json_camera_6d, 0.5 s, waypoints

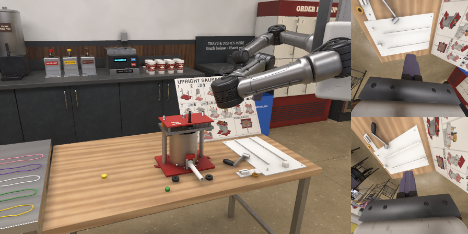R 352 -151 1460, 1 100 5, -8 -5 100, 0. L 383 -91 1263, -4 88 48, -8 -48 87, 0. Base. Camera 631, 1 -95 -33
{"right": {"position": [0.352, -0.151, 1.460], "rotation": [-0.997, 0.010, -0.078, -0.079, -0.051, 0.996], "gripper": 0.000}, "left": {"position": [0.383, -0.091, 1.263], "rotation": [-0.996, 0.005, -0.088, -0.079, -0.484, 0.871], "gripper": 0.000}, "base": [0.000, 0.000, 0.000]}

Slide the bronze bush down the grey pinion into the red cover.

{"right": {"position": [0.351, -0.151, 1.460], "rotation": [-0.997, 0.009, -0.078, -0.079, -0.051, 0.996], "gripper": 0.000}, "left": {"position": [0.377, -0.035, 1.244], "rotation": [-0.997, 0.001, -0.074, -0.066, -0.451, 0.890], "gripper": 0.040}, "base": [0.000, 0.000, 0.000]}
